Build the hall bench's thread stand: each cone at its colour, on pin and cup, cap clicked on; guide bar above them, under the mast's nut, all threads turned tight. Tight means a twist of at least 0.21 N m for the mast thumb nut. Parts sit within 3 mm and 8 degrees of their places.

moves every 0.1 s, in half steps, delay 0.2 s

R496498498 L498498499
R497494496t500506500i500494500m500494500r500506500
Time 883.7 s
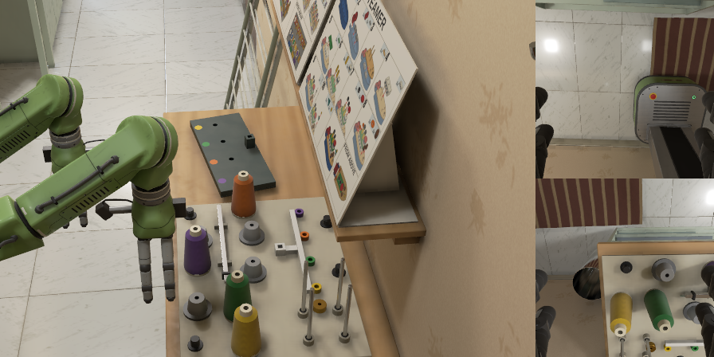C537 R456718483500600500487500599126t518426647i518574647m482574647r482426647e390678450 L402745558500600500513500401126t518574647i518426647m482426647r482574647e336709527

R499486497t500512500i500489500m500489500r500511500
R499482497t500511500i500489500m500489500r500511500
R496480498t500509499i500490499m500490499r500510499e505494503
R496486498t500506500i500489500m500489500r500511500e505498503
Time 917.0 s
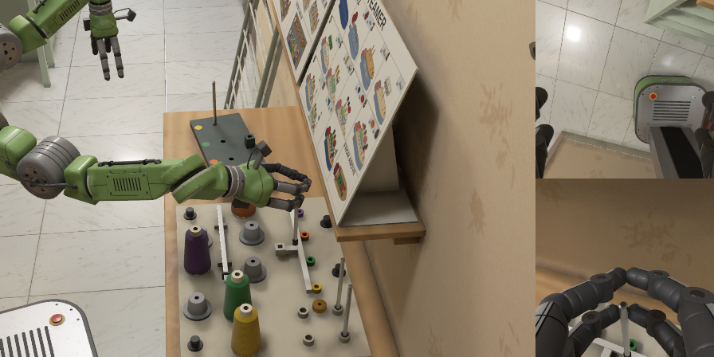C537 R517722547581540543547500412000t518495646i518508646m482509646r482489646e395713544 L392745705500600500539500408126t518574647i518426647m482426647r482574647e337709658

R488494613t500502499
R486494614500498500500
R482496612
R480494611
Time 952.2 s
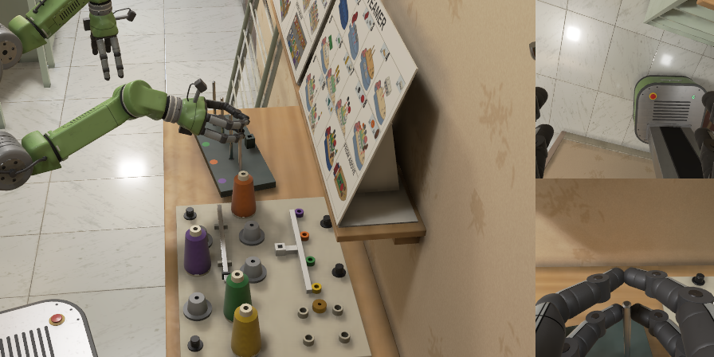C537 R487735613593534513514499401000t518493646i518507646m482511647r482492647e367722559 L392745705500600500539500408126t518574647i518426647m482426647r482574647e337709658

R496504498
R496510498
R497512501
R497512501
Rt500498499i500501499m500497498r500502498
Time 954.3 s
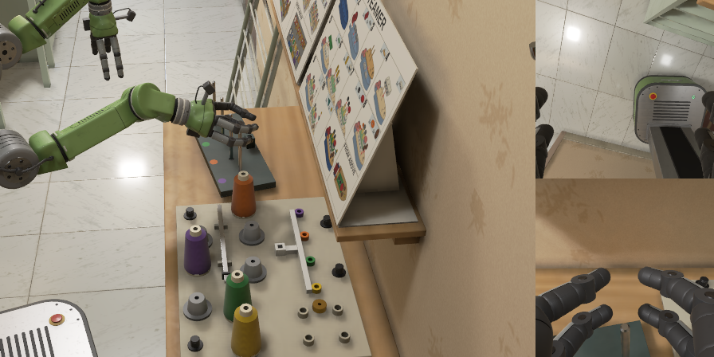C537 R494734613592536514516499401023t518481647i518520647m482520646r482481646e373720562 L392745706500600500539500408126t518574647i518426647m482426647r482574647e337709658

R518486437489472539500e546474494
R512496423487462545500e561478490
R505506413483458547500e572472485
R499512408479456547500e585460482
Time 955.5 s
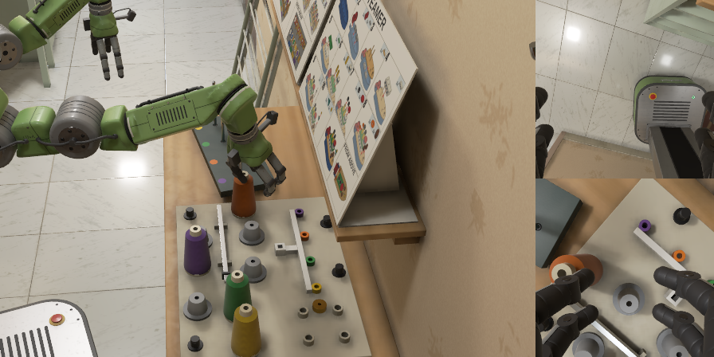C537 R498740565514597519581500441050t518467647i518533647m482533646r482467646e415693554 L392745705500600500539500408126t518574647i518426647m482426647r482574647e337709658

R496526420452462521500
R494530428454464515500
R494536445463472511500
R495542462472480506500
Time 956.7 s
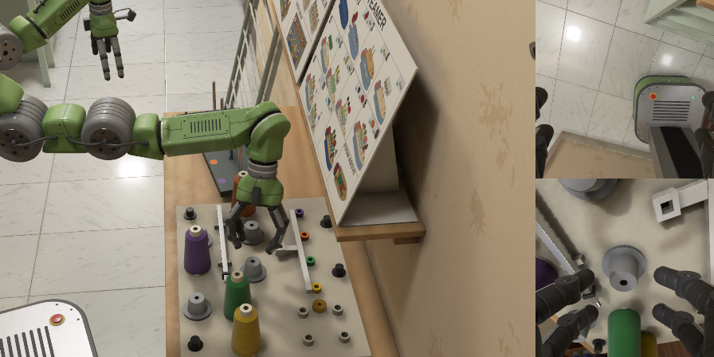C537 R497756539493595470598500479050t518467647i518533647m482533646r482467646e423699556 L392745705500600500539500408126t518574647i518426647m482426647r482574647e337709658

R495532502498502499500
R495544502
R497546501
R498538499
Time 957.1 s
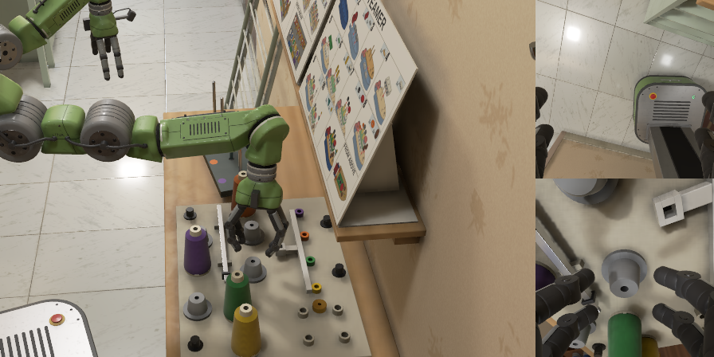C537 R496761539493595470597500478050t518467647i518533647m482533646r482467646e423701556 L392745705500600500539500408126t518574647i518426647m482426647r482574647e337709658

R498526499
R497514501
R497504501
hold
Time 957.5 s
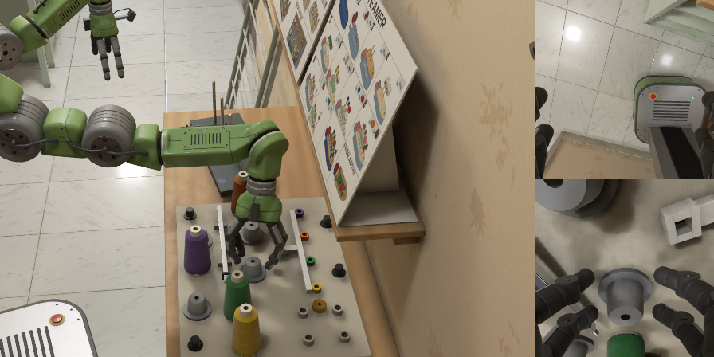C537 R496768539493595469597500478050t518467647i518533647m482533646r482467646e423704556 L392745705500600500539500408126t518574647i518426647m482426647r482574647e337709658

Rt500503500i500497500m500498500r500503500
Rt500509500i500491500m500492500r500508500
Rt500512500i500488500m500488500r500512500
Rt500504500i500493500m500492500r500507500
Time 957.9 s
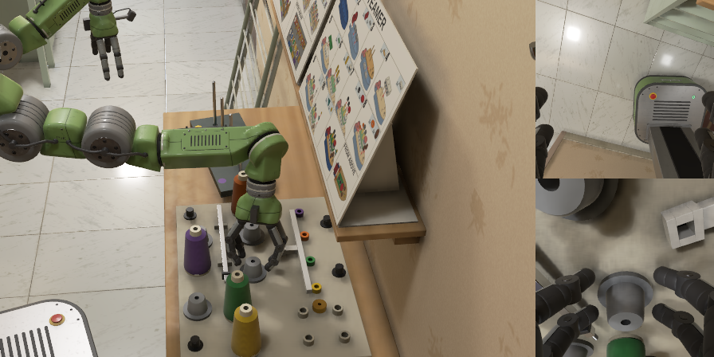C537 R496769539494595469597499478044t518470647i518530647m482531646r482470647e423704556 L392745705500600500539500408126t518574647i518426647m482426647r482574647e337709658

Rt500510497i500486496m500487497r500514496
Rt500520491i500471487m500471488r500529487
Rt500530485i500460477m500458477r500542476
Rt500519490i500473485m500462480r500538480
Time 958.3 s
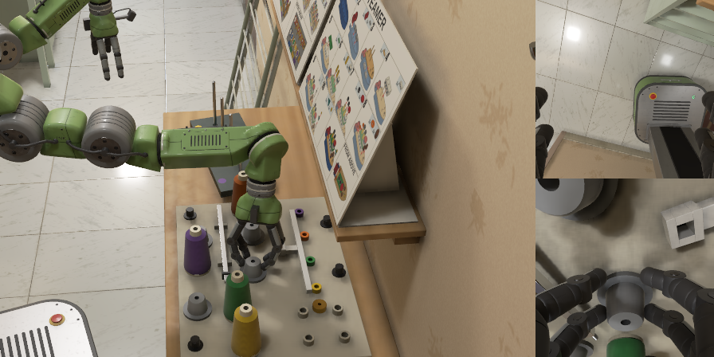C537 R496769539494595469597499478011t518485643i518512643m482523646r482478646e423704556 L392745705500600500539500408126t518574647i518426647m482426647r482574647e337709658

Rt500488506i500517508m500497500r500502501
Rt500487506i500519509m500497501r500501502
Rt500488505m500496501r500502502
Rm500494500r500505501
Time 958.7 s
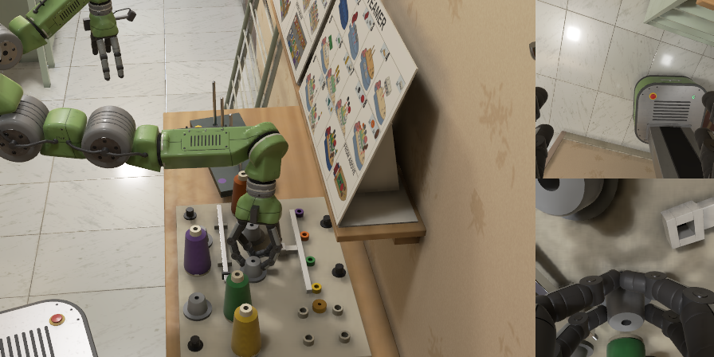C537 R496768539494595469597499478012t518484645i518512644m482524647r482477647e423704556 L392745705500600500539500408126t518574647i518426647m482426647r482574647e337709658

hold
R496496498i500501500m500493499r500506499
R497482501t500501500i500499499m500492498r500507498
R496464503500498500500i500499500
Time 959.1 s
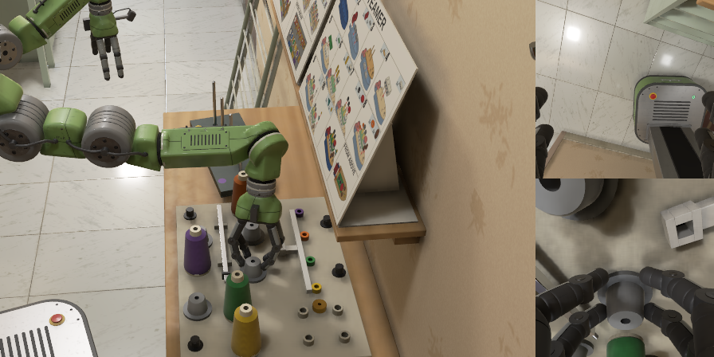C537 R496768539494595469597499478026t518479646i518521647m482524648r482477648e423704556 L392745705500600500539500408126t518574647i518426647m482426647r482574647e337709658

R496446513501494498500m500491498r500508497
R490436529500488500500m500491497
R484434555500480500500m500490497r500509497
R480438575500470500500r500510497
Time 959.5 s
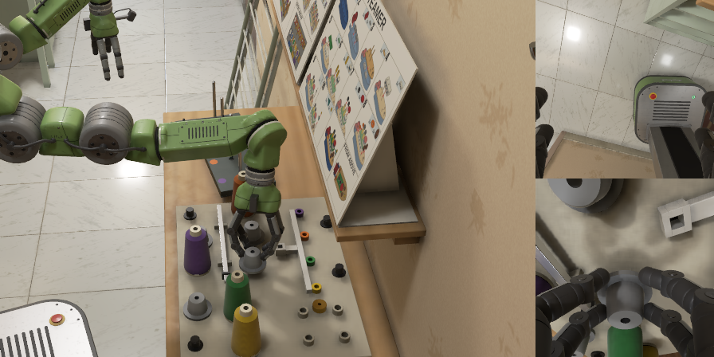C537 R496759542495595469598499482024t518480646i518520647m482523648r482477648e421701558 L392745705500600500539500408126t518574647i518426647m482426647r482574647e337709658

R479444588499466502500m500490497
R478446594499464502500m500489496r500511496
R479448597501464503500r500512496e480494539
R479448597502464501500m500488496e485492539
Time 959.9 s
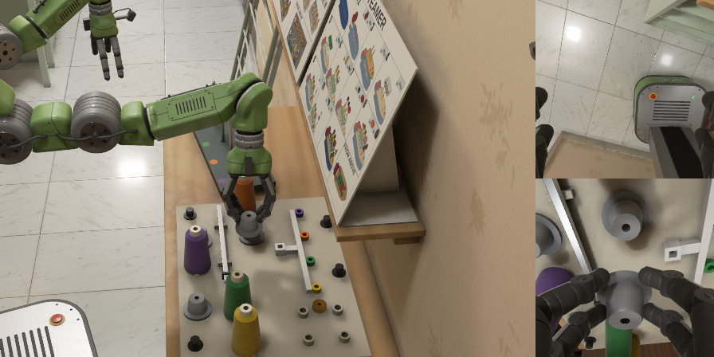C537 R492747559503595469600499505024t518480646i518520647m482523648r482477648e415699565 L392745705500600500539500408126t518574647i518426647m482426647r482574647e337709658

R479450597500466500500r500512496e485482539 Le502502501
R479452597499468502500m500487496r500513496
R478456598501468503500r500514495
R478456598502468501500m500486495
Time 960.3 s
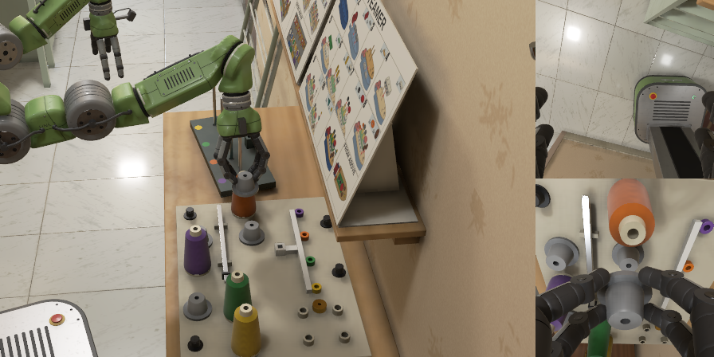C537 R488737579510595470596499529024t518480646i518520647m482523647r482477647e411696573 L392745705500600500539500408126t518574647i518426647m482426647r482574647e337709658

R475462599500470500500r500514495
R475468599500472500500m500485495r500515495
R474472601502474501500
R474478601502474501500m500484495r500516495e497488546
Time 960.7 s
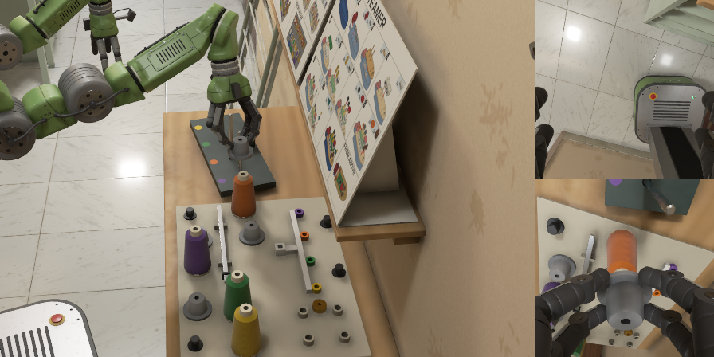C537 R484729600517595473587499550024t518480646i518520647m482523647r482477647e408691581 L392745706500600500539500408126t518574647i518426647m482426647r482574647e337710658

R471482602502474501500e496492549
R469486603500476500500m500483495
R468488605500476500500m500483494r500517494
R467490602503474499500
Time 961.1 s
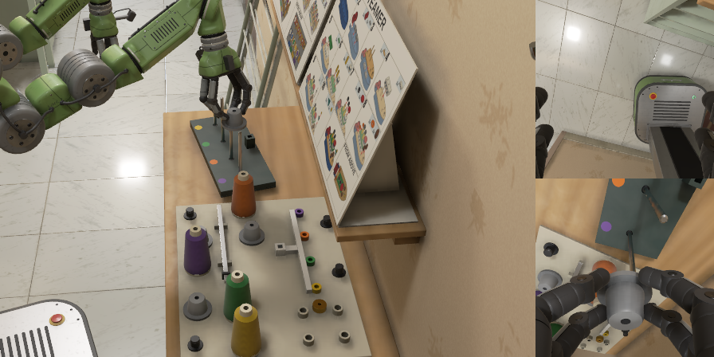C537 R478725622521595476576500564024t518480646i518520647m482523647r482477647e407689591 L392745706500600500539500408126t518574647i518426647m482426647r482574647e337710658

R465488601503472499500m500482494r500518494
R464488598502472501500
R464488598502472501500m500481494r500519494
R465488597501472498500
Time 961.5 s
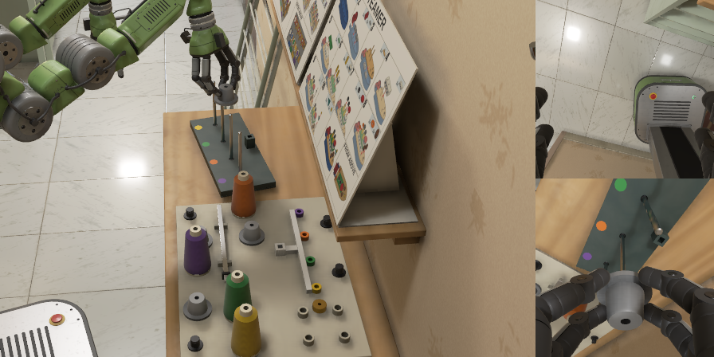C537 R472723644524595481563500578024t518480646i518520647m482523647r482478647e405685602 L392745706500600500539500408126t518574647i518426647m482426647r482574647e337710658

R465492588501472498500r500520494e488492546
R469498576503474499500m500480493e491498540 Le500492500
R476506562503478499500m500479493e493502532
R481510547503484499500r500521493e496502527
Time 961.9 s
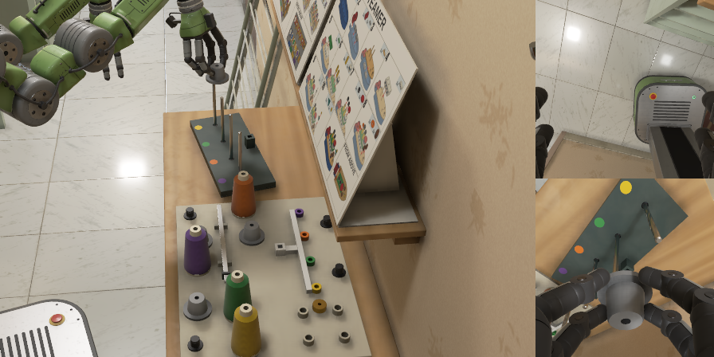C537 R465722663528595486546500589024t518480646i518520647m482523647r482478647e403682611 L392745706500600500539500408126t518574647i518426647m482426647r482574647e337709658

R487518530502490501500
R491518518502494501500m500478492
R496516507501496498500r500522492
R497512501m500477492
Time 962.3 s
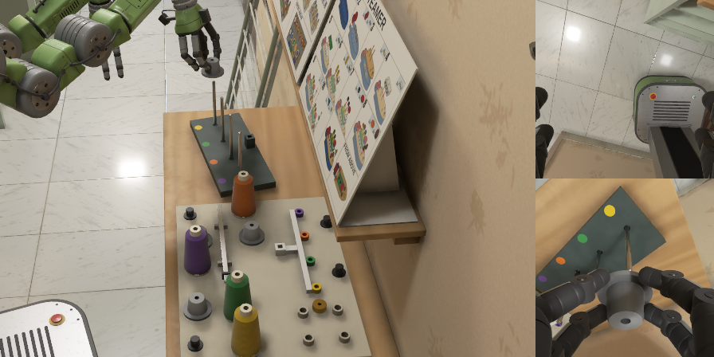C537 R462725671529595488539500592024t518480646i518520647m482523647r482478647e402683615 L392745706500600500539500408126t518574647i518426647m482426647r482574647e337709658

R496506498
Rm500476491r500523491
R499498497
hold
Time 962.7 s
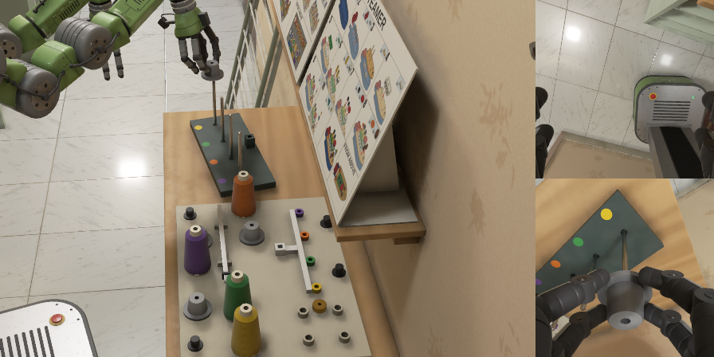C537 R462727672530595489538499593024t518480646i518520647m482522647r482478647e401684615 L392745706500600500539500408126t518574647i518426647m482426647r482574647e337709658

R500500496r500524491
R500504496m500475490
R500510496502500501500r500524490
R502514496m500474490r500525490
R503514495
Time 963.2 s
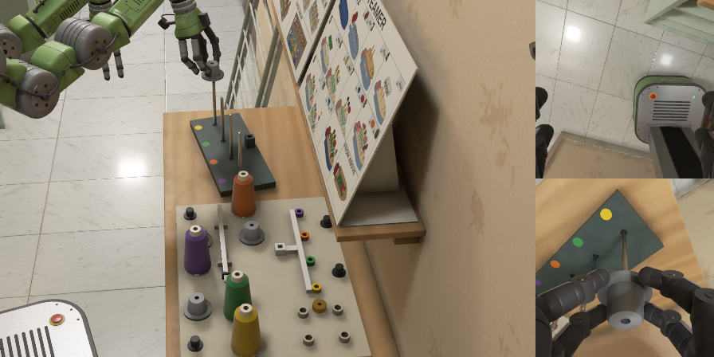C537 R462728672529595489538499593024t518480646i518520647m482522647r482478647e402685615 L392745706500600500539500408126t518574647i518426647m482426647r482574647e337709658

R502512496
R499512497m500473489
R497514496r500526490
R497514496
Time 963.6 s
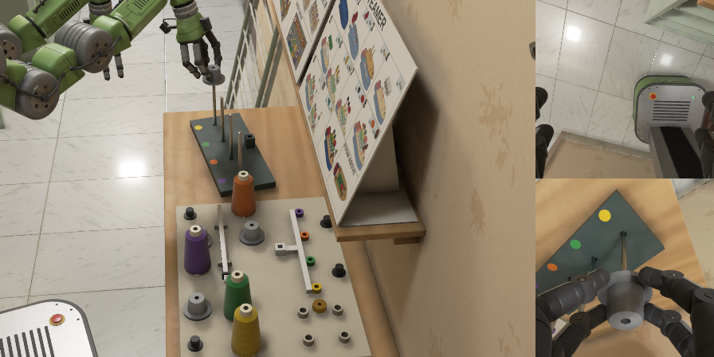C537 R463731671529595489538499593024t518480646i518520647m482522647r482478647e402686615 L392745706500600500539500408126t518574647i518426647m482426647r482574647e337709658

R497510496m500472488r500526489
Rr500527489
hold
Rm500471488
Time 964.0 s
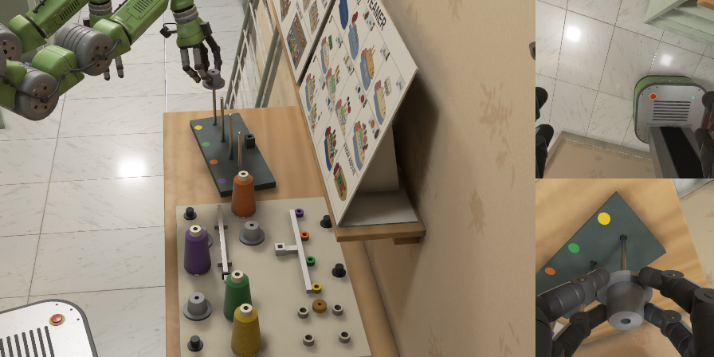C537 R463734671529595489538499593024t518480646i518520647m482522647r482478647e402688615 L392745706500600500539500408126t518574647i518426647m482426647r482574647e337709658

R500500496r500528488
R500514496
R499532497
R497556496m500470487
R497574496r500529488
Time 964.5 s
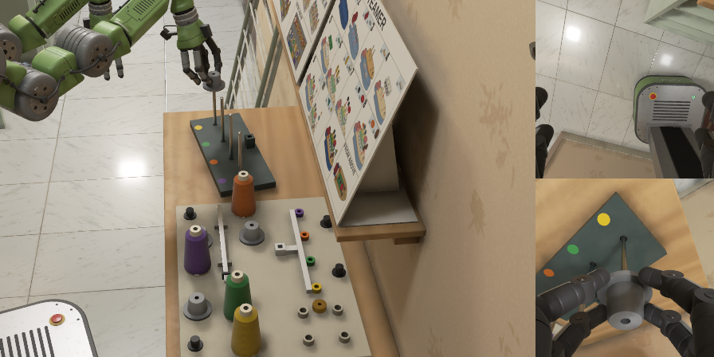C537 R463737671529595489538499593024t518480646i518520647m482522647r482478647e402689615 L392745706500600500539500408126t518574647i518426647m482426647r482574647e337709658

R499586497r500529487
R499588497m500469487
R499576497r500530487
R497562496m500469486
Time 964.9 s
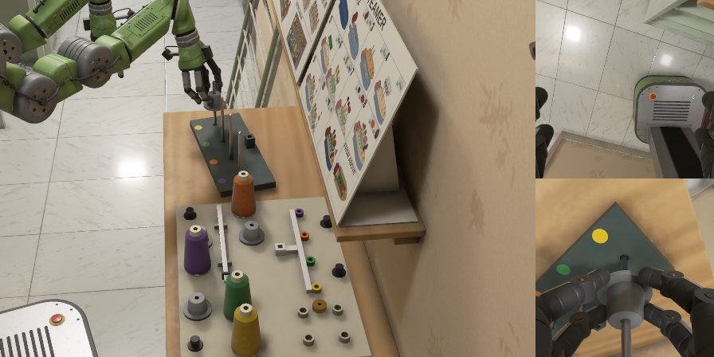C537 R463754671529595489538499592024t518480646i518520647m482522647r482478647e401697614 L392745706500600500539500408126t518574647i518426647m482426647r482574647e337709658

R499542497
R497528496t500497500i500503499m500471486r500527487
R499510497t500491501i500509500m500477489r500522489
R497504496t500487501i500513500m500483491r500516491
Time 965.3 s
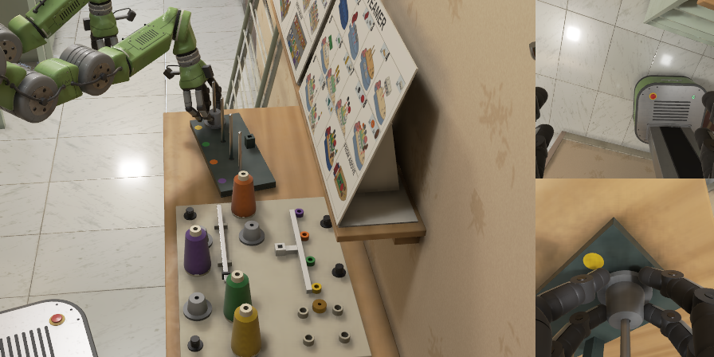C537 R463764671529595489538499593025t518480646i518520647m482522647r482478647e401700614 L392745706500600500539500408126t518574647i518426647m482426647r482574647e337709658

R499498497t500490500m500485491r500514491
Rm500487493r500513493
Rm500489495r500511495
Rm500491496r500509497
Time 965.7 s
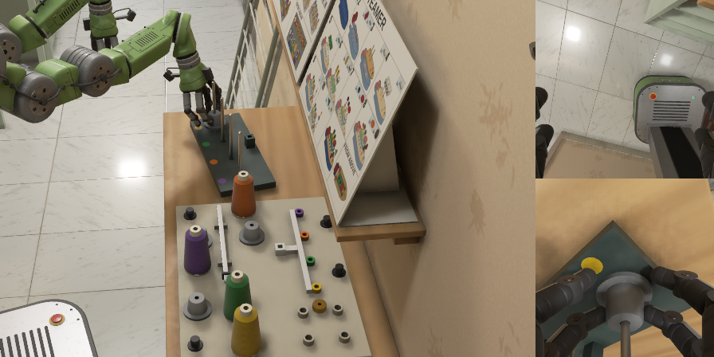C537 R463765671529595490538499593049t518467647i518532647m482522644r482477644e401700614 L392745706500600500539500408126t518574647i518426647m482426647r482574647e337709658

Rm500492497r500508498
Rm500494498r500506499
Rm500496499r500504500
Rm500498500r500503500
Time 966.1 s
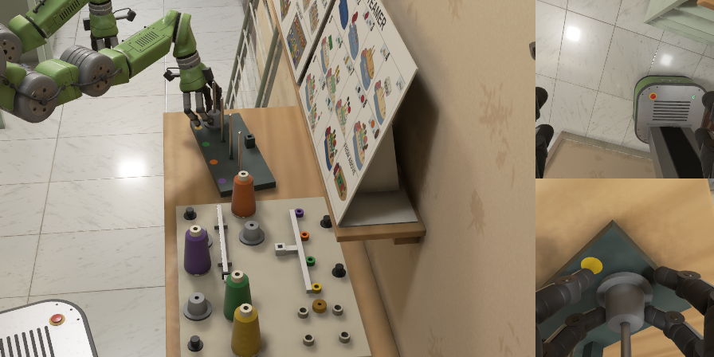C537 R463765671529595490538499593050t518467647i518533647m482523644r482476644e401700614 L392745706500600500539500408126t518574647i518426647m482426647r482574647e337709658

Rm500500501r500501500
Rm500502501r500500501
Rm500503501r500498501
Rm500504501r500497501
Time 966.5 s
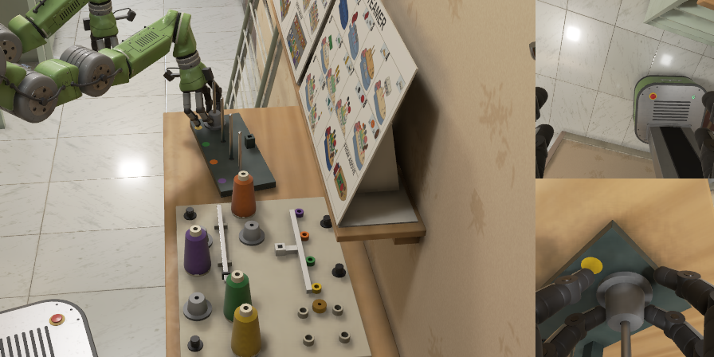C537 R463765671529595489538499593050t518467647i518533647m482524645r482475645e401700614 L392745706500600500539500408126t518574647i518426647m482426647r482574647e337709658

Rm500506501r500494501
Rm500506501r500493501
Rm500505501
hold
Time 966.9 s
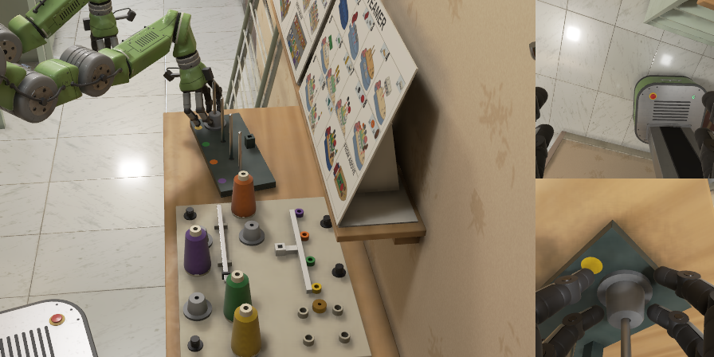C537 R463765671529595490538499593050t518467647i518533647m482530646r482470646e401700614 L392745706500600500539500408126t518574647i518426647m482426647r482574647e337709658

hold
R499478497
R499454497
R499422497500498500500
R498402495500496500500
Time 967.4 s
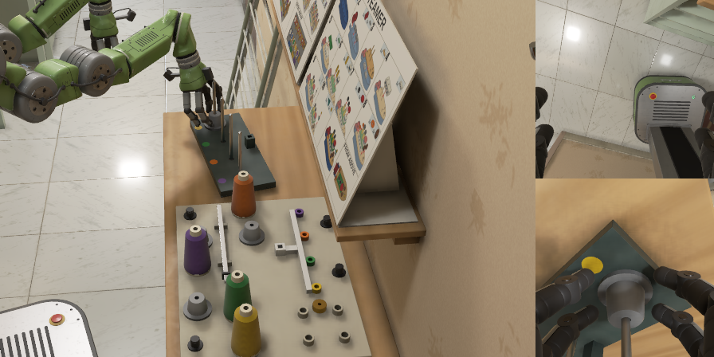C537 R463762671529595490538498593050t518467647i518533647m482532646r482468646e401699614 L392745706500600500539500408126t518574647i518426647m482426647r482574647e337709658

R499392493500492500500e503468499
R500398487499488502500e504472496
R501414471499486502500
R502436452499486502500
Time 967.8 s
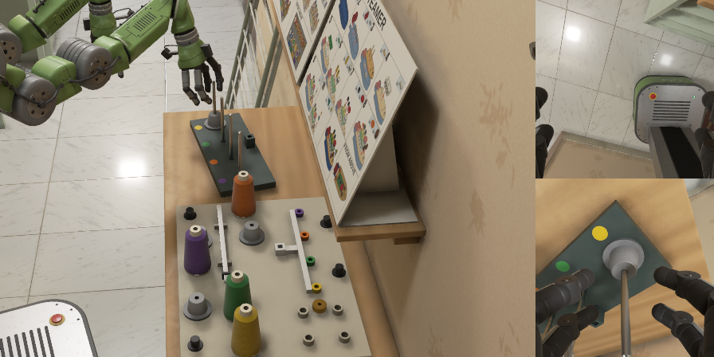C537 R463743671530595491534498594050t518467647i518533647m482532647r482468646e401694613 L392745706500600500539500408126t518574647i518426647m482426647r482574647e337709658

R501458422499486502500
R504472402499484502500
R507486387497484501500
R511494380497484501500
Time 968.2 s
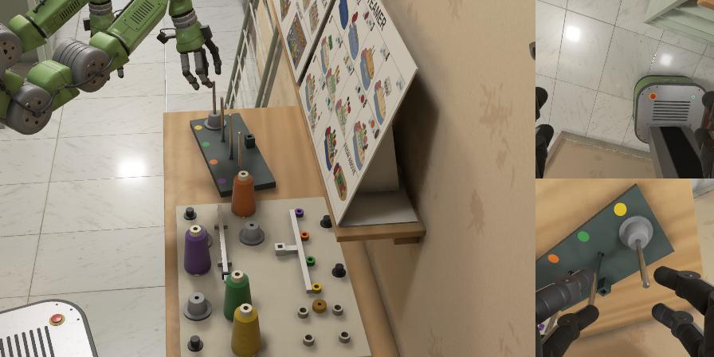C537 R463731660530595495524498597050t518467647i518533647m482533647r482468646e399697603 L392745706500600500539500408126t518574647i518426647m482426647r482574647e337709658

R513502379497484501500
R515506380497486501500
R516510383498486499500
R517512381498486499500e489538436
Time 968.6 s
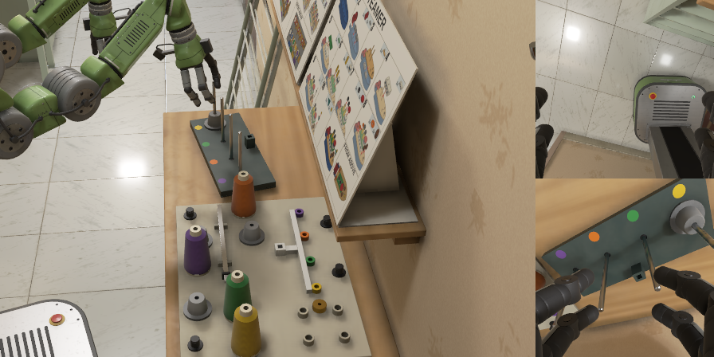C537 R466730636531595498512498599050t518467647i518533647m482533647r482468646e396705587 L392745706500600500539500408126t518574647i518426647m482426647r482574647e337709658

R517512381498486499500e491536442
R520512380498486499500e492534445 Le502500501
R519510382498486499500
R518508384498486499500
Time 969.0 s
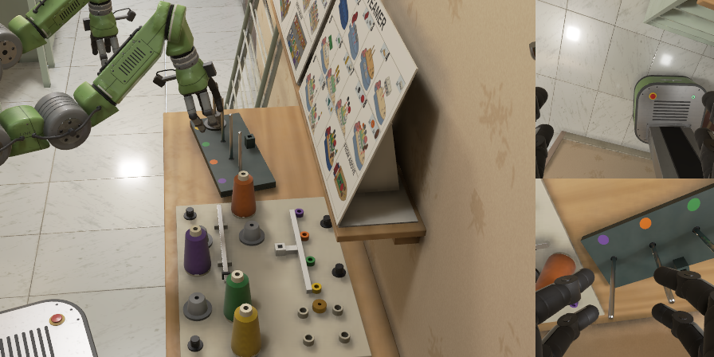C537 R470732612532595501501498600050t518467647i518533647m482533647r482468646e393713574 L392745706500600500539500408126t518574647i518426647m482426647r482574647e337709658

R516506383498486499500
R515504385497486501500
R512502383497486501500
R510502382499486502500
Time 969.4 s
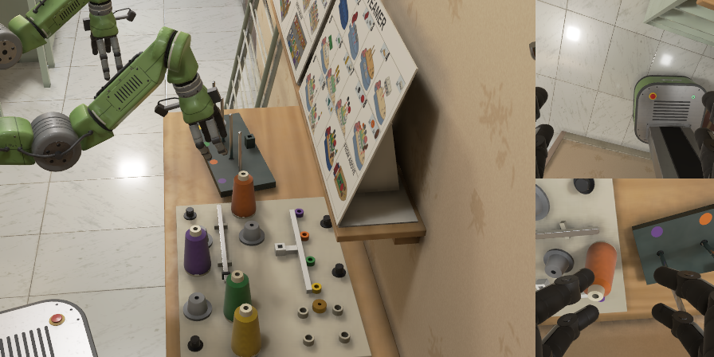C537 R474734588532595504491499600050t518467647i518533647m482533647r482468646e392716564 L392745705500600500539500408126t518574647i518426647m482426647r482574647e337709658

R507500383499486502500
R505502382497486501500e511504461
R500504384497486501500e511506461
R496506384497486501500
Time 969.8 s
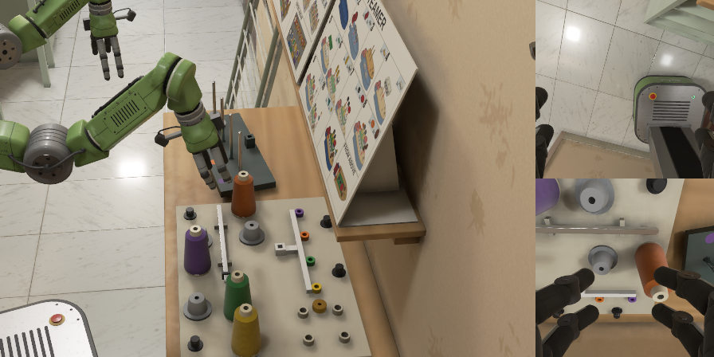C537 R476734564530595507480499598050t518467647i518533647m482533647r482468646e392717555 L392745705500600500539500408126t518574647i518426647m482426647r482574647e337709658

R487510384499486502500
R481512386497484501500
R475518389498486499500
R470524391498486499500
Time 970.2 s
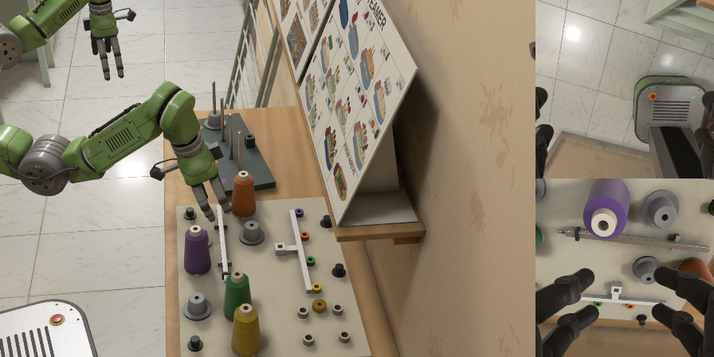C537 R475736540528595510470499595050t518467647i518533647m482532647r482468646e393717547 L392745705500600500539500408126t518574647i518426647m482426647r482574647e337709658

R463534394498486499500
R462542401498486499500
R468552417499490497500
R474558436499492497500
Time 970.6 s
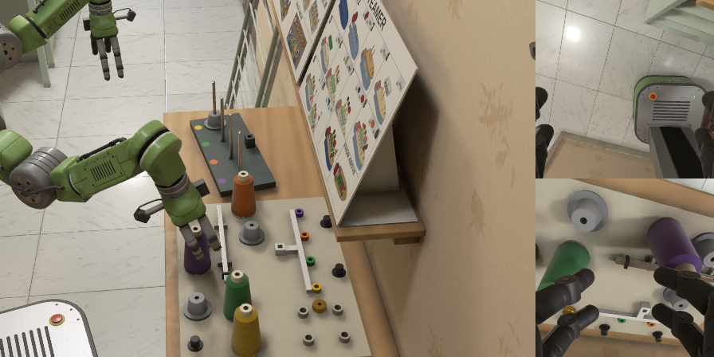C537 R469742517528595513459500591050t518467647i518533647m482533647r482468646e391720539 L392745705500600500539500408126t518574647i518426647m482426647r482574647e337709658

R484554461498494499500
R489544481
R496524496
hold
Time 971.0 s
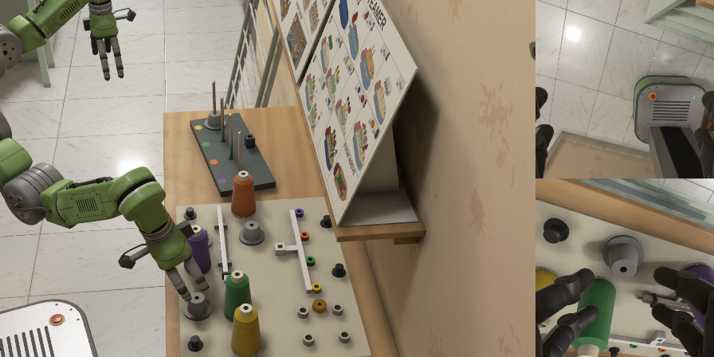C537 R464754505528595515454500589050t518467647i518533647m482533647r482468646e389726536 L392745705500600500539500408126t518574647i518426647m482426647r482574647e337709658

hold
hold
hold
hold
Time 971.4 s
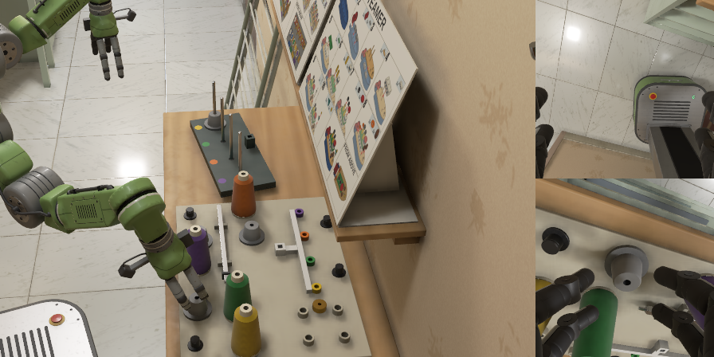C537 R464756505528595514454500589050t518467647i518533647m482533647r482468646e388727536 L392745705500600500539500408126t518574647i518426647m482426647r482574647e337709658

R497498501
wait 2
R496516503
R496532504
R497544505
R499546502
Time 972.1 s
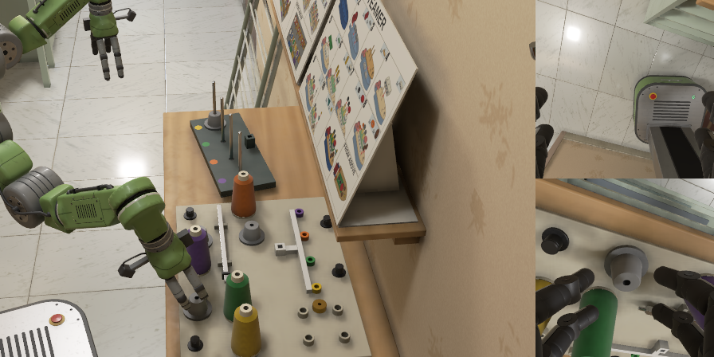C537 R464758506528595514454500589050t518467647i518533647m482533647r482468646e387728537 L392745705500600500539500408126t518574647i518426647m482426647r482574647e337709658

R497540501
R496528500
R497514501
hold
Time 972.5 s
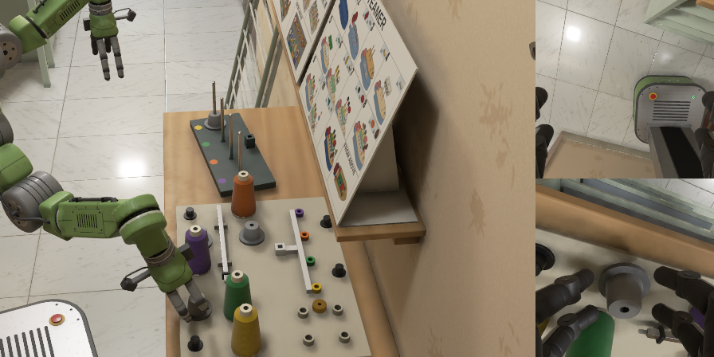C537 R464767506527595514454500589050t518467647i518533647m482533647r482468646e386732538 L392745705500600500539500408126t518574647i518426647m482426647r482574647e337709658

hold
Rt500503500i500497500m500497500r500502500
Rt500508500i500491500m500492500r500508500
Rt500512500i500488500m500488500r500512500
Rt500503499i500495499m500495499r500505499
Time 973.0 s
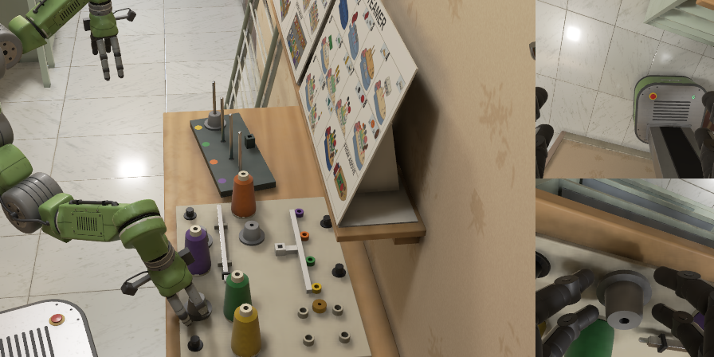C537 R464768506528595514454500589047t518468647i518532647m482531647r482468646e386732538 L392745705500600500539500408126t518574647i518426647m482426647r482574647e337709658

Rt500515495i500478493m500478493r500521493
Rt500503500i500497500m500501500r500499500
Rt500510497i500485495m500483495r500516495
Rt500517492i500476487m500466484r500534484
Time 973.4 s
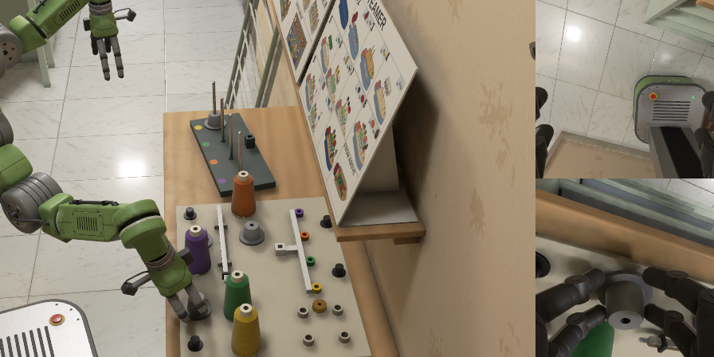C537 R464768506528595514454500589018t518482644i518515644m482522646r482477645e386732538 L392745705500600500539500408126t518574647i518426647m482426647r482574647e337709658

Rt500523487i500468480m500459477r500541478
Rt500512495i500483491m500466483r500535484
Rt500488506i500518508m500499501r500502501
Rt500487506i500519509r500503502
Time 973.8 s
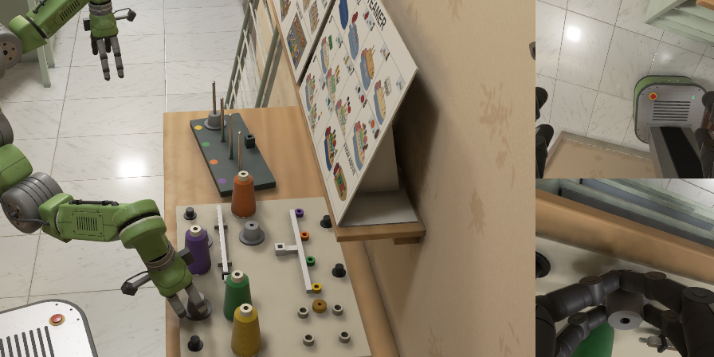C537 R464768506528595514454500589000t518492640i518502638m482521646r482478645e386732538 L392745705500600500539500408126t518574647i518426647m482426647r482574647e337709658

Rm500498501
Rm500496500r500505500
Rt500499500r500506499
R497498501t500501500i500501500m500495499
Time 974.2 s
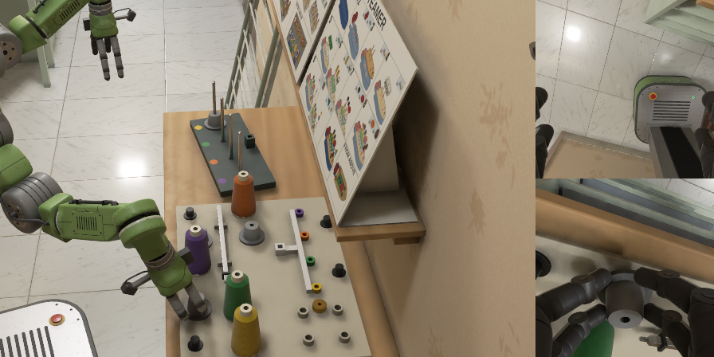C537 R464768506528595514454500589024t518479646i518519647m482523647r482477648e386732538 L392745705500600500539500408126t518574647i518426647m482426647r482574647e337709658

R497482501m500494499r500507498
R500460504m500493499
R508436515500502500500i500499500m500493498r500508498
R517424533m500492498r500508498
